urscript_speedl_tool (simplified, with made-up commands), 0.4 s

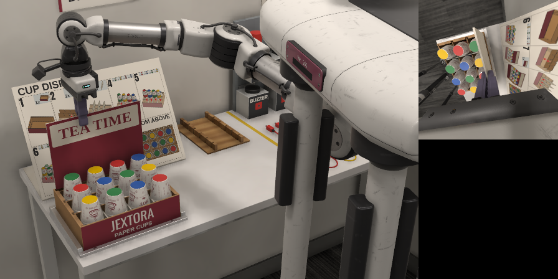R -312 631 1303, -1 100 1, -52 -1 85, 2. Base. Camera 869, -1 47 88, 100 1 0

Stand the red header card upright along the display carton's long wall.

speedl(in_tool([-0.001, -0.007, 0.074, 0.00, 0.00, 0.00]), a=5)
rq_move(255)
set_base([0.000, 0.000, 0.000])
